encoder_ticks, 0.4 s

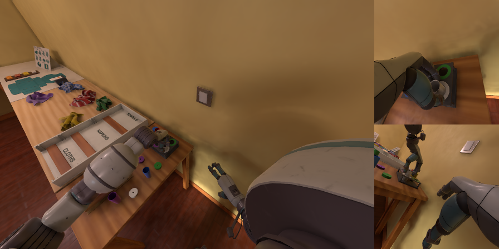R joints -46 -3 14 138 23 -8 -13, 279 -308 73, 57 -10 -82, 80 -14 58, 119, tips 21 -14 152, 30 130 154, 6 130 154. L joints 59 18 -69 100 30 -67 33, 616 -165 82, -1 -1 -100, -77 64 0, 41, tips 21 -27 153, 34 -89 155, 9 -89 154. Torso joints 541. Camera 134 -43 743, 61 -37 -70, -52 -85 0
1530,2015,2210,3623,2314,1953,1902,119,21,-14,152,30,130,154,6,130,154,2716,2258,1260,3185,2394,1285,2425,41,21,-27,153,34,-89,155,9,-89,154,541

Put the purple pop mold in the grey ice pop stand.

1530,2015,2210,3623,2314,1953,1902,119,21,-14,152,30,130,154,6,130,155,2735,2262,1262,3204,2410,1263,2433,43,21,-25,153,34,-90,155,9,-91,155,541
